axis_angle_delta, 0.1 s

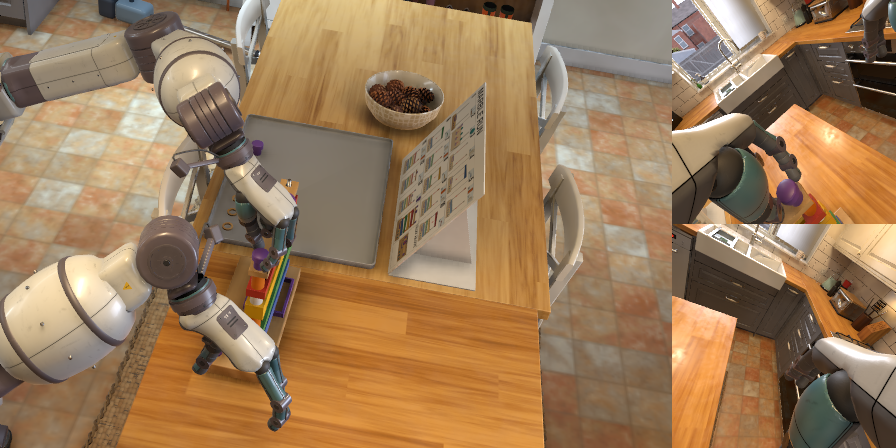R 777 -553 287, 0 0 -100, 87 -50 0, 119, tips 21 -14 152, 30 130 154, 6 130 155. L 782 -273 301, 0 0 -100, -94 35 0, 2, tips 3 -43 153, 42 -75 154, 9 -56 87. Base. Camera 816 -1384 1345, 6 75 -65, 99 3 12

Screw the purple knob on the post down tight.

right position: 0.0 0.0 0.0; rotation: 0.79 -0.58 0.19 0.1; thumb: 0.0 0.0 0.0
left position: 0.0 0.0 0.0; gripper: 1.1; thumb: 0.5 0.8 0.0; index: -0.5 -0.6 0.0; middle: 0.0 0.0 0.0
base: 0.0 0.0 0.0
